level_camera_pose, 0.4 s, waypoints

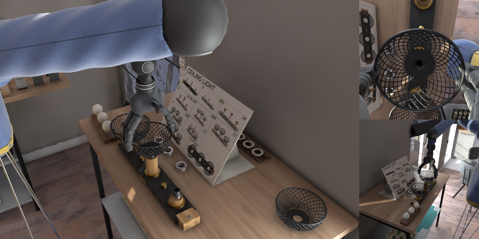R -112 685 937, 0 100 1, -86 0 -52, 142, tips 0 -83 177, 15 82 178, -15 82 179. Base. Camera 877, -1 55 83, 100 2 0
R472671484500600501414500448142t500500500i500500500m500500500 B500500500

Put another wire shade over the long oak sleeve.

R472677484500600501414500448128t500509503i500491502m500493502
